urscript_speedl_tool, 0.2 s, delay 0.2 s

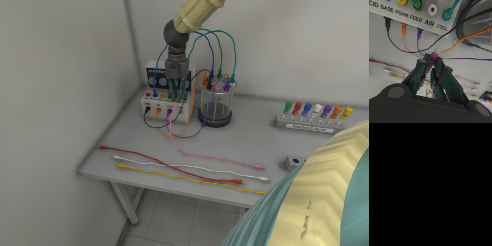R -33 399 629, -2 100 -6, 98 1 -21, 12. Base. Camera 602, -1 66 75, 100 1 0

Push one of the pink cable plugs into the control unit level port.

speedl(in_tool([0.016, 0.003, 0.204, 0.00, 0.00, 0.00]), a=5)
rq_move(254)
set_base([0.000, 0.000, 0.00])
